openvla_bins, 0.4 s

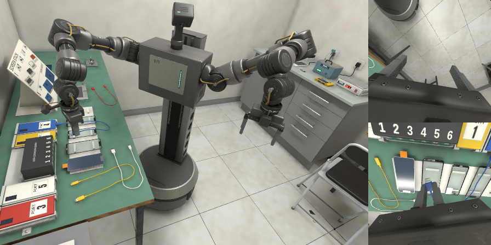R -470 39 927, -13 79 60, -67 -52 53, 15. L 280 52 818, -14 79 60, 90 35 -25, 110. Base. Camera 765, 14 -79 -60

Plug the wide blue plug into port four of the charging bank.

97 166 122 122 171 160 0 128 128 128 128 128 128 255 128 128 128
